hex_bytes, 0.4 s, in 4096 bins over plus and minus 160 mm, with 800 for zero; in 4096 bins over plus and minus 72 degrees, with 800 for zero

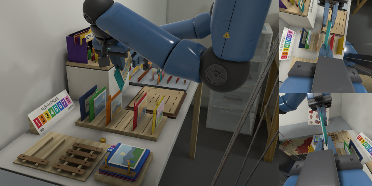R -29 295 897, -31 15 -94, -95 -2 31, 18. L -59 271 801, 16 80 57, 95 3 -31, 4. Base. Camera 509, 0 42 91, 100 0 0

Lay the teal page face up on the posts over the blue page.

7FE80081A800800800CFA800800800800800800FFF800800800
